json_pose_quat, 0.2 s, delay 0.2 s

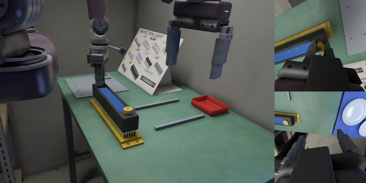R 382 -322 291, 0 1 -100, 30 -95 -1, 94. L 330 136 101, 0 0 -100, 52 85 0, 27. Base. Camera 85 -641 405, 44 81 -39, 89 -46 5
{"right": {"position": [0.382, -0.322, 0.291], "rotation": [0.003, -0.988, -0.154, 0.000], "gripper": 0.094}, "left": {"position": [0.330, 0.136, 0.101], "rotation": [0.001, -0.272, -0.962, 0.002], "gripper": 0.027}, "base": [0.000, 0.000, 0.000]}

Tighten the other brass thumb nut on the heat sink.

{"right": {"position": [0.381, -0.322, 0.291]}, "left": {"rotation": [0.003, -0.664, -0.747, 0.001], "gripper": 0.000}}
